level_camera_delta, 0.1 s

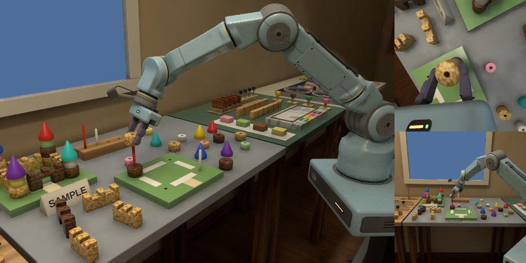R -183 306 849, -41 86 -29, -59 -1 81, 40. Camera 439, 0 33 95, 100 -1 0

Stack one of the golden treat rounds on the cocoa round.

R500512500500500500498
